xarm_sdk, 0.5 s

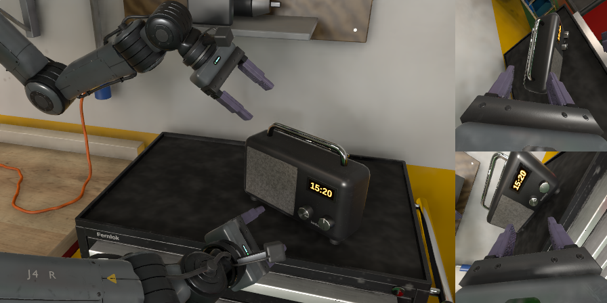R 647 -149 74, 64 73 -21, 41 -57 -71, 64. L 660 34 248, 75 -11 -65, -62 -45 -64, 64. Base. Camera 492 -721 523, 14 88 -45, 99 -15 1
right.set_servo_cartesian([646.7, -149.0, 73.9, -106.6, -41.8, -30.1])
right.set_gripper_position(576)
left.set_servo_cartesian([660.4, 34.4, 248.5, -135.8, -24.2, -75.6])
left.set_gripper_position(576)
base.move(0.0, 0.0, 0.0)

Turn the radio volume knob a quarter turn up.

right.set_servo_cartesian([647.4, -148.7, 74.0, -106.5, -41.8, -30.0])
left.set_servo_cartesian([647.5, 36.6, 259.1, -136.0, -24.0, -75.5])
base.move(0.0, 0.1, 0.0)
